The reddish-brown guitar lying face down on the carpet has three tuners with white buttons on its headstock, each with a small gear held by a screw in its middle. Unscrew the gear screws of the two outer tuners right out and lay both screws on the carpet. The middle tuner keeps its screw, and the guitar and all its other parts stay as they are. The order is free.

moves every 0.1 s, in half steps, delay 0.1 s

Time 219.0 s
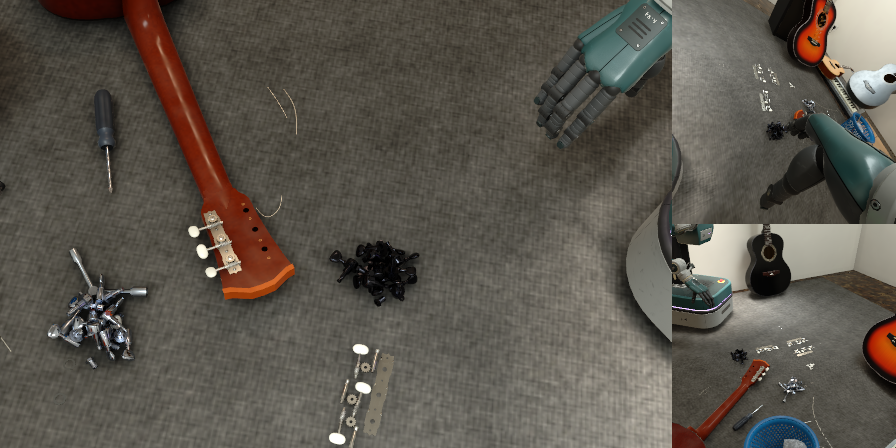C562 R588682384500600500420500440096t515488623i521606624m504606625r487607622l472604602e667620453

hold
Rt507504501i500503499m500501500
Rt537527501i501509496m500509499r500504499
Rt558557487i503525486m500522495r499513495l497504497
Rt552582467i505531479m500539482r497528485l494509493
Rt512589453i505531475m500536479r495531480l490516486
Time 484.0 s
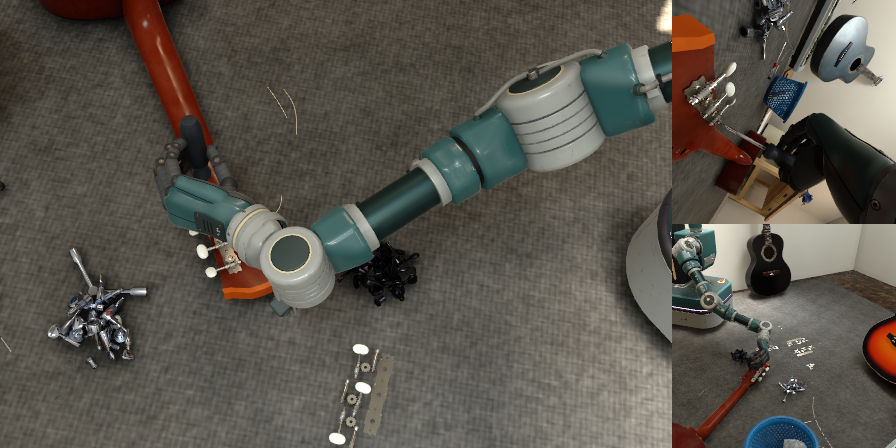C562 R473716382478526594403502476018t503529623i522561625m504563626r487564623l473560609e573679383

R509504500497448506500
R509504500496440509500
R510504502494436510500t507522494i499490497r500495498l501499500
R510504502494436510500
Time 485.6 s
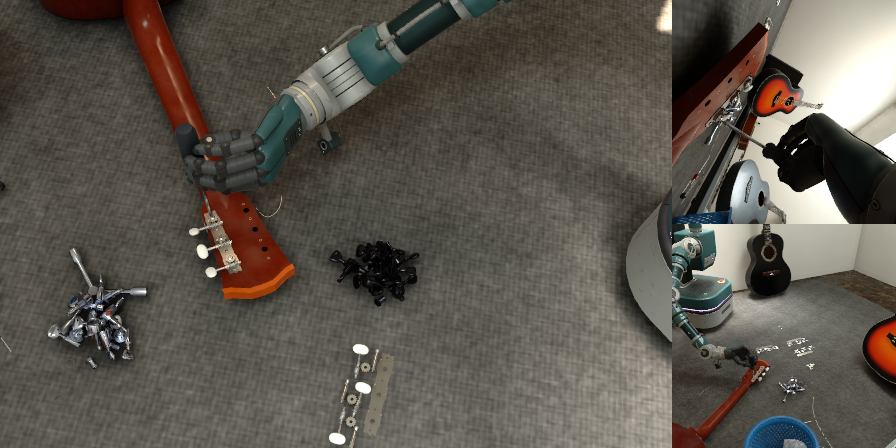C562 R474715380403511478520481404019t504528623i521561625m504563626r487564623l474559609e578661426

R504502503499466503500
R504502500501478502500i499489496l501499500
hold
R504500498500496500500
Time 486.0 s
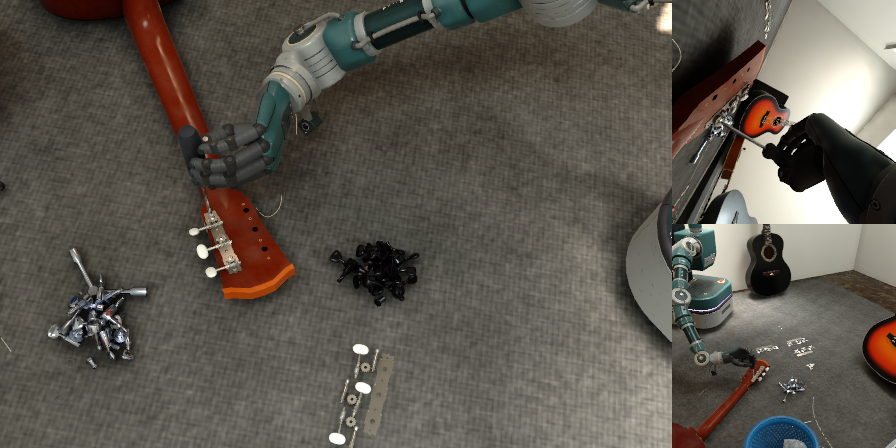C562 R474715380408509462536481409019t504528623i521561625m504563626r488564623l474559609e574665418

hold
hold
hold
R503494501502500499500
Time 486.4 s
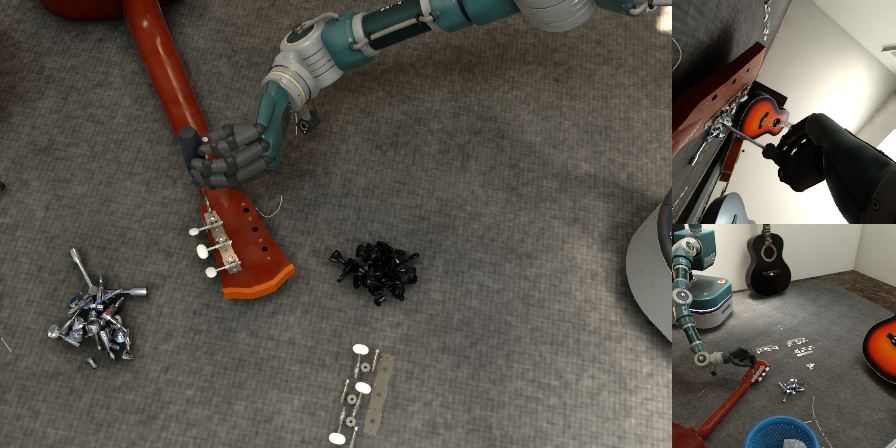C562 R474715380408509461537481409019t504528623i521561625m504563626r488564623l474560609e574665417

R502488504502504499500
R499486503502516499500
R497488499503530496500
R500492496503544494500e527470560
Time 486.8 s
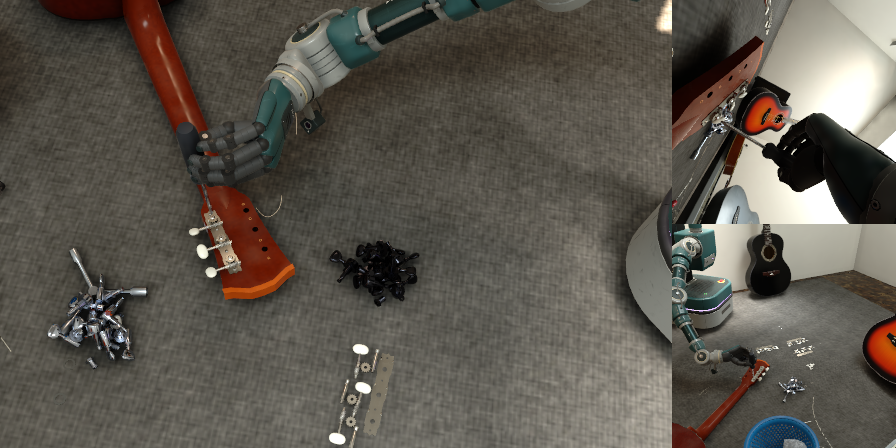C562 R474714380405511472526481405019t505528623i521561625m504563626r488564623l474559609e577661425

R500494496504554491500
R499498494504558491500
R501500493504552491500
R502502495504546491500
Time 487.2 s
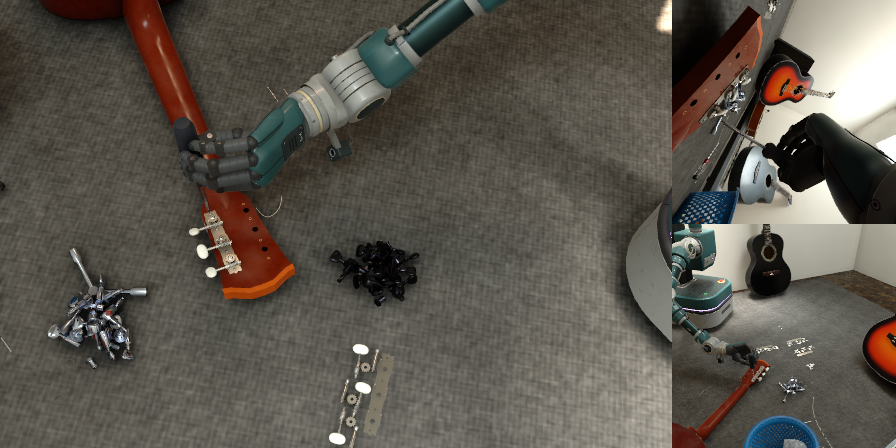C562 R473713380402518509488484402019t505528623i521561625m504563626r488564623l474559609e583661433

R501498497503542494500t504523493l501500499e524546490
R498498496503542494500
R496496497505546493500
R495500496506556490500r500498500l500502500
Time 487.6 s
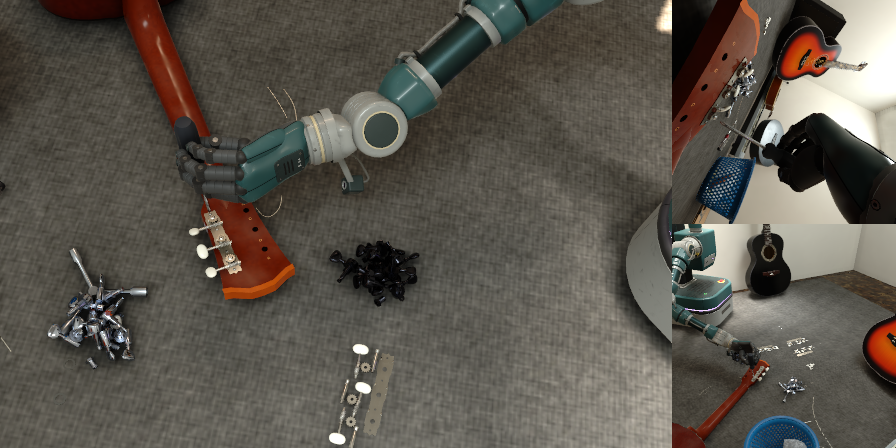C562 R473713381411522539458487410019t504528623i521561625m504563626r488564623l475560608e586669429

R495500496506564490500
R495502496507572487500
R492500497508582485500t506522493r500496499l498502500
R494498497508582485500
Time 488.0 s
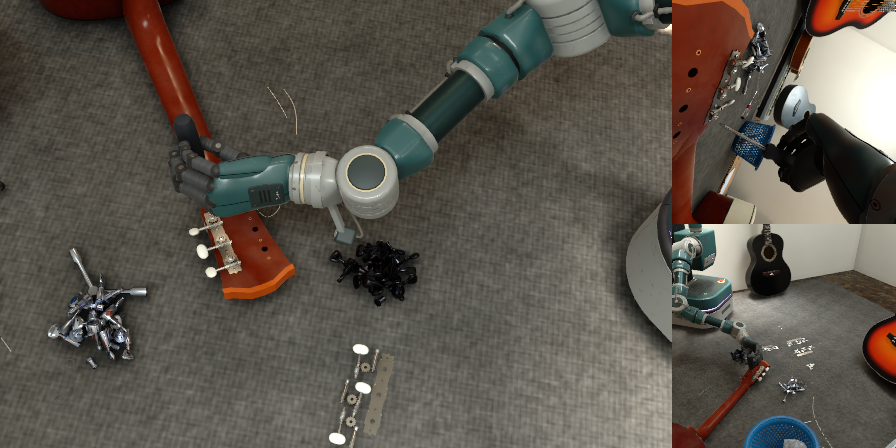C562 R472714382450527582414498448018t504528623i521561625m504563626r487564623l474562609e580678410

R495496496507572487500
R495496498507566492500
R495496498505554493500
R499498498504542495500
